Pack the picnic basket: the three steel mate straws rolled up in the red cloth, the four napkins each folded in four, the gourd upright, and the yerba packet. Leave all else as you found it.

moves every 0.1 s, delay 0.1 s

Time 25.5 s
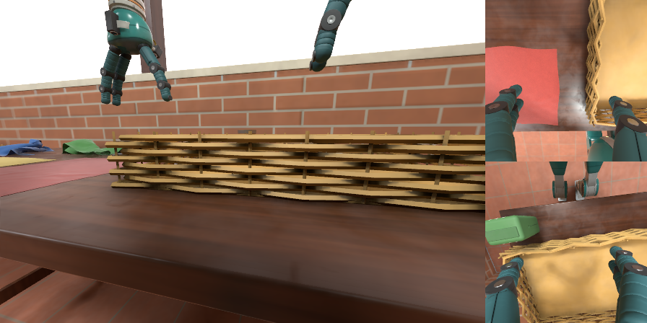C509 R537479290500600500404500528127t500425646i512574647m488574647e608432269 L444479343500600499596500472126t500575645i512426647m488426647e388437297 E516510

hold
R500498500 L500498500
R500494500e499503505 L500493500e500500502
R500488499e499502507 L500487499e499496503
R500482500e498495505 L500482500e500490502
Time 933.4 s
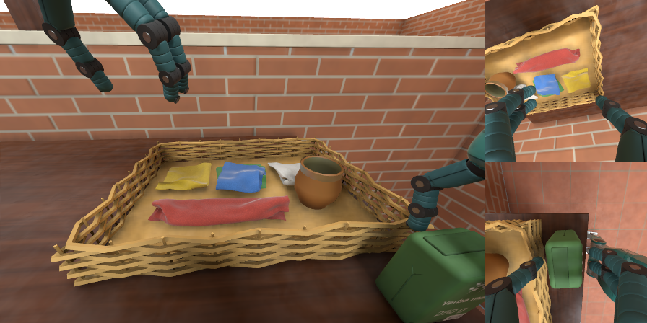C528 R557541276499600500511500401069t500457646i512542647m488543647e618441259 L468502307506594534403497526090t500554645i512447647m488447647e392463274 E500529

hold
hold
Rt500504500i500496500m500496500
Rt500505500i500495500m500495500
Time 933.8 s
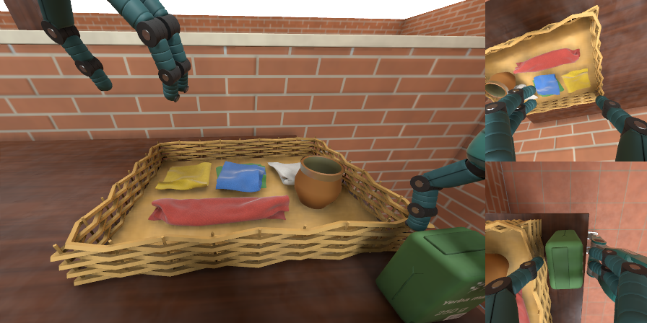C528 R557540276499600500511500401069t500457646i512542647m488542647e618441260 L468502307506594534403497526090t500554645i512447647m488447647e392463275 E500529

Rt500505500i500495500m500495500
Rt500502500i500498500m500498500
Rt500507499i500494499m500494499
Rt500503500i500498500m500498500
Rt500508499i500494500m500494500
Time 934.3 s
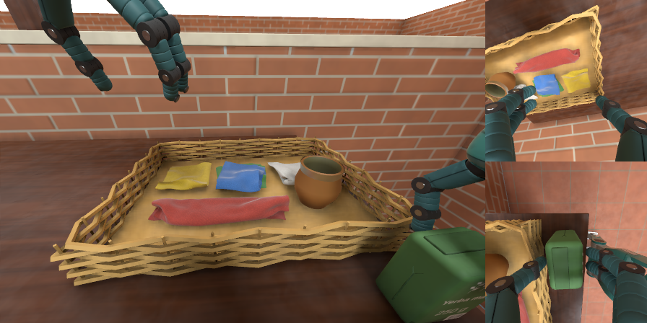C528 R557540276499600500511500401057t500463646i512537646m488537647e618441260 L468502307506594534403497526090t500554645i512447647m488447647e392463275 E500529

Rt500505500m500495500
Rt500499500i500495500m500495500
Rt500503500i500498500m500498500
Rt500511498i500495499m500495499
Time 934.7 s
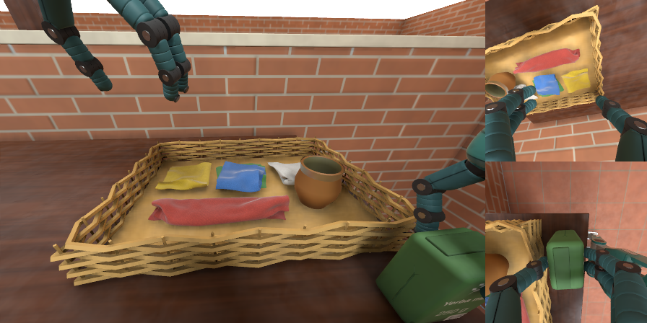C528 R557540276499600500511500401049t500467645i512532646m488532647e618441260 L468502307506594534403497526090t500554645i512447647m488447647e392463275 E500529

Rt500518496i500491498m500490498
Ri500489497m500488497
Rt500517495i500486497m500486496
Rm500486497
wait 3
R500494499
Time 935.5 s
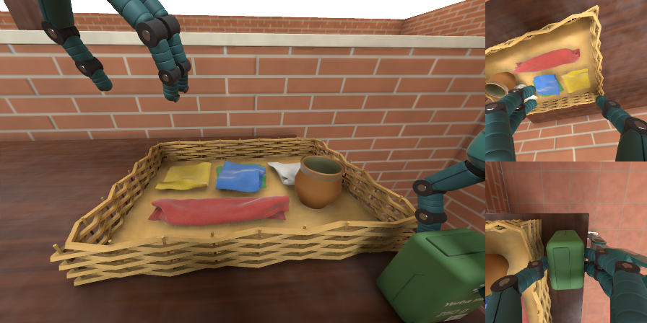C528 R557540276499600500511500401045t500469645i512531646m488531646e618441260 L468502307506594534403497526090t500554645i512447647m488447647e392463275 E500529

R500487499
R499479499500501499500
R499473499
R500471500500500500500
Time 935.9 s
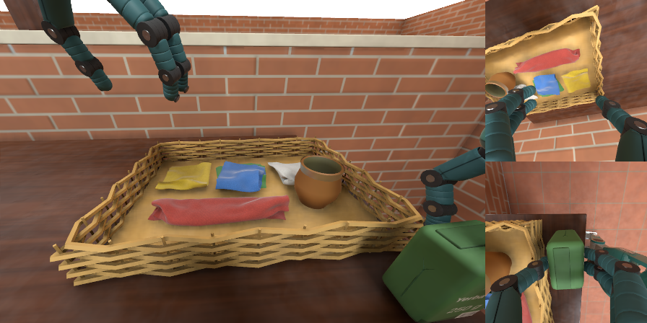C528 R557535276500600500511500401045t500469645i512531646m488531646e619438258 L468502307506594534403497526090t500554645i512447647m488447647e392463275 E500529

R500472500 L500500500
R500472500
R499472501e501486488
R499473504
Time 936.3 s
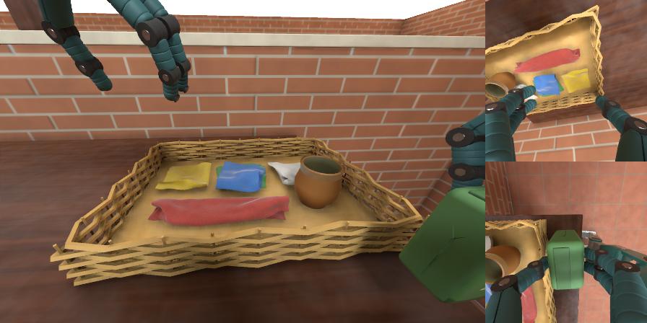C528 R557523276500600500511500401045t500469645i512531646m488531646e621433252 L468502307506594534403497526090t500554645i512447647m488447647e392463275 E500529

R498475508
R498483516
R497489523500501500500
R496494526
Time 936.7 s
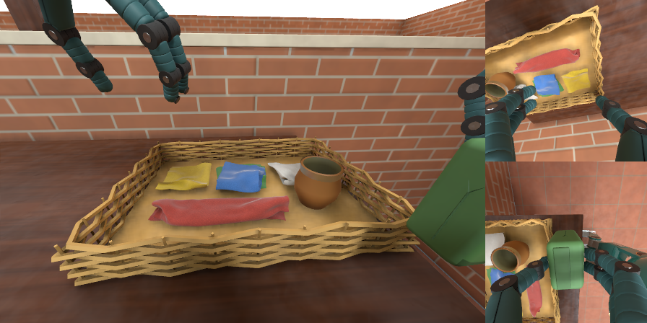C528 R556513280500600500510500401045t500469645i512531646m488531646e620430249 L468502307506594534403497526090t500554645i512447647m488447647e392463275 E500529

R495498527
R496500527
R496500527500501500500
R496502526501502500500e487499514
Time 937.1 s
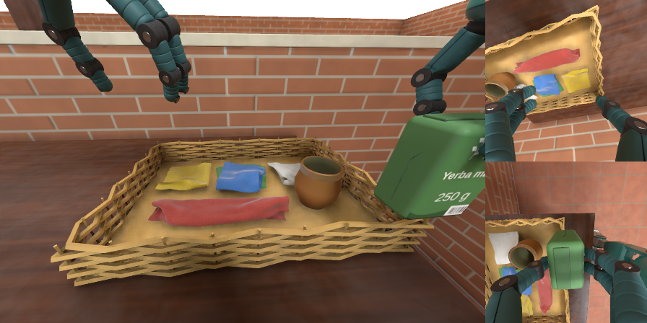C528 R554512292500600500510500400045t500469645i512531646m488531646e616430256 L468502307506594534403497526090t500554645i512447647m488447647e393463275 E500529

R496506524
R498509517
R499509510
R500505505
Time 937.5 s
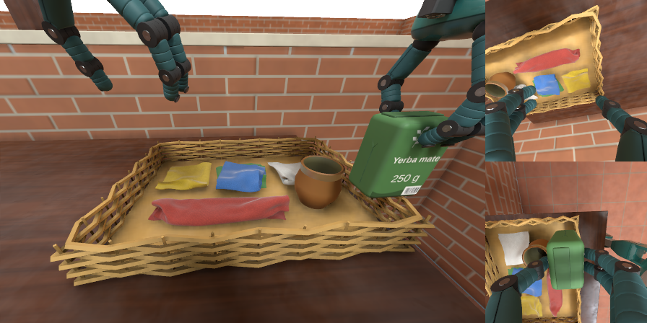C528 R553514302500600500508500400045t500469645i512531646m488531646e611430261 L468502307506594534403497526090t500554645i512447647m488447647e393463275 E500529

hold
R499499500
hold
R500500499
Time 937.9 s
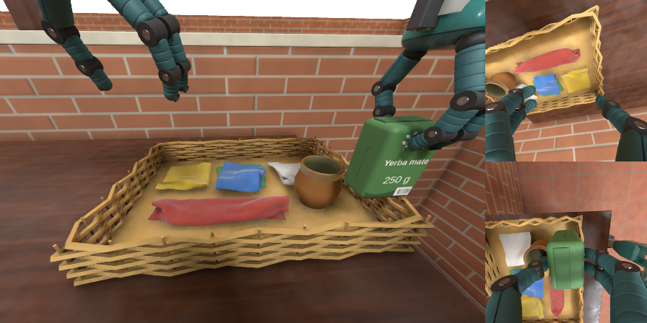C528 R553516303500600500508500400045t500469645i512531646m488531646e610431262 L468502307506594534403497526090t500554645i512447647m488447647e392463275 E500529

R500504499
R500509500
R500515500
R500519500500501500500
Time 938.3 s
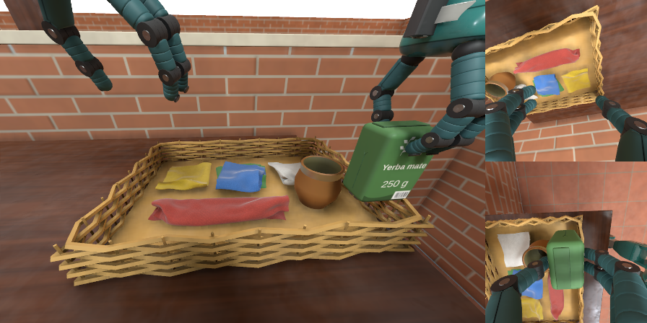C528 R553518303500600500508500400045t500469645i512531646m488531646e610432263 L468502307506594534403497526090t500554645i512447647m488447647e392463275 E500529

R499521500
R499521500
R500520500
R500519500
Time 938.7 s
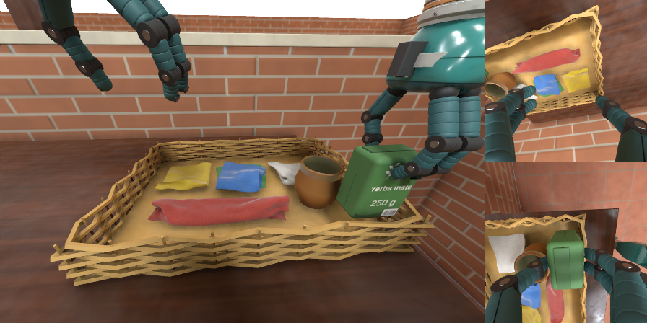C528 R552527303500600500507500400045t500469645i512531646m488531646e609436266 L468502307506594534403497526090t500554645i512447647m488447647e392463275 E500529

R500516500e495505506
R500511499499500500500
R500505500
hold
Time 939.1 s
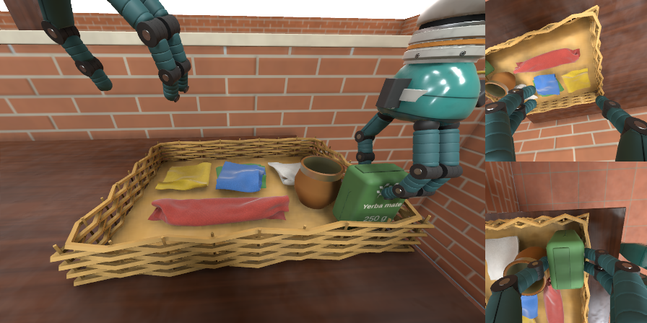C528 R553535303500600500507500400045t500469645i512531646m488531646e608439269 L468502307506594534403497526090t500554645i512447647m488447647e392463275 E500529

hold
hold
R500500500
R500501500
R500502500
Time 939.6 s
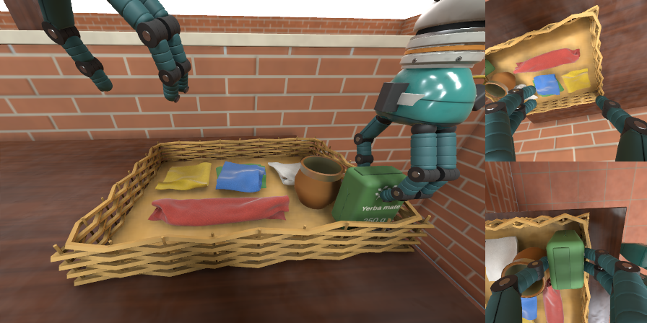C528 R553536303500600499507499400045t500469645i512531646m488531646e608439269 L468502307506594534403497526090t500554645i512447647m488447647e392463275 E500529

R500502500
R500502500
R500502500
R499502500
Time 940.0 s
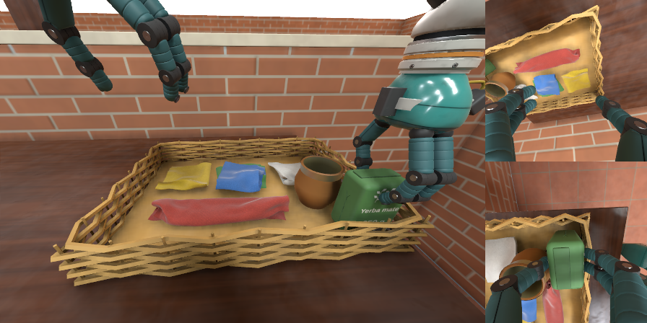C528 R553537303500600499507499400045t500469645i512531646m488531646e608440269 L468502307506594534403497526090t500554645i512447647m488447647e392463275 E500529

R499502500
R500502500
R500502500
R500502500
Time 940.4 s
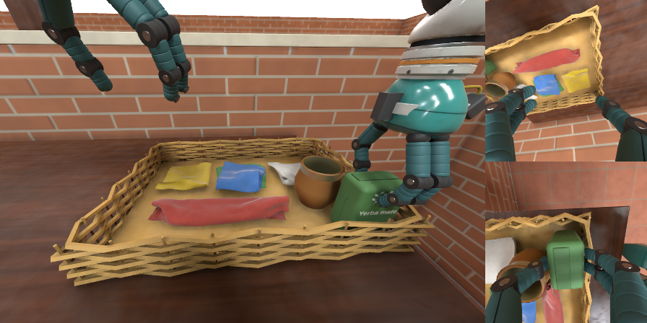C528 R552538303500600499507499400045t500469645i512531646m488531646e607440270 L468502307506594534403497526090t500554645i512447647m488447647e392463275 E500529

R500502500
R500502499
R500499500
hold
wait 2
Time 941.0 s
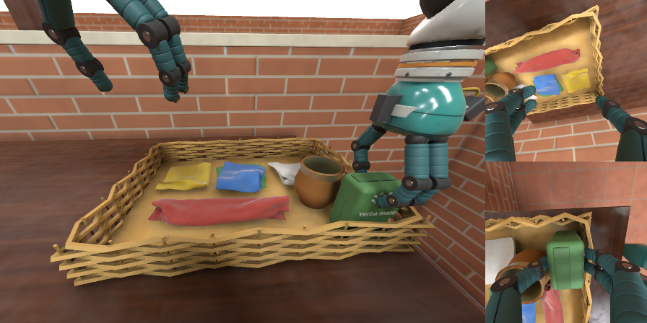C528 R552538303500600499507499400045t500469645i512531646m488531646e607441270 L468502307506594534403497526090t500554645i512447647m488447647e392463275 E500529

hold
hold
R500500499
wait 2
R500501500t500513497i500490498m500490498
Rt500504499i500497499m500497499
Rt500499500i500501500m500501500
